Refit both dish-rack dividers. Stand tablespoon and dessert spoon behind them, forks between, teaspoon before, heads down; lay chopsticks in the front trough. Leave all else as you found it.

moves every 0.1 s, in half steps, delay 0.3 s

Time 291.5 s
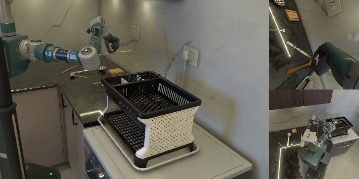C524 R476615649523594475555509583000t518536606i519554608m507544567r490541560l479540554e448599566

R553454396498518500500
R549454395498518500500
R545458392498516500500i500496498r500500499l501500499e483502475
R542466389498516500500t500504498m500500499e483506475
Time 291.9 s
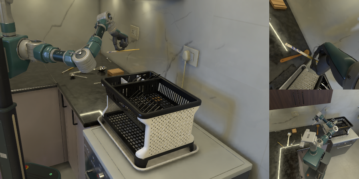C524 R489606627519594471567510574000t518536606i519554608m507544567r490541560l478540555e443599557

R539478386498514500500m500500498r500501498l500501498
R535488383498514500500t500505497i501495497m500500497r500501498
R532496380498514500500r500501497l500501498
R528498379498512500500m500501498
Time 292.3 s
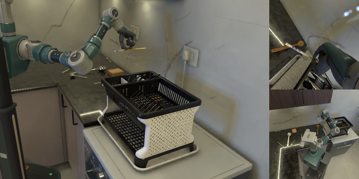C524 R499598604515594468575511565000t518536607i519554608m507544567r490541560l479540554e439600551

R524500378498510500500m500501498r500501498
R520500377500510500500
R518500379500508500500e480504481
R514502378498508500500
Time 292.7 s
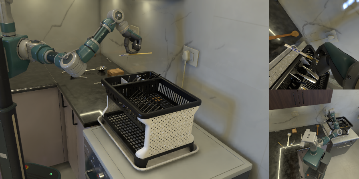C524 R507597577511593466581511558000t517536607i519554608m507545564r490543557l478542552e433600542

R512508379498506500500
R507514380498506500500
R504532386499506498500
R502550391
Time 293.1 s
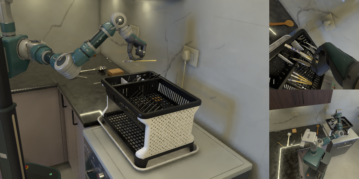C524 R511598550508593466584512553000t517536607i519554608m507545563r490543556l478542552e427600537

R500568399498504500500
R499578413i501496498
R494584433
R491584454t500504498m500499501r500500501
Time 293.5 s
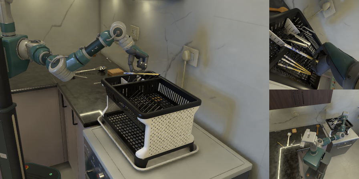C524 R513606525508593465586511550000t517536607i519554608m507545563r490543556l478542552e422602532

R490578475t500503498i500497498m500499502r500499501l501500501
R490572491500502500500t500502499m499499503r500499502l501499502
R490564500m499500503r500499502
R490556500500500500500m500500503r500499502l500499502
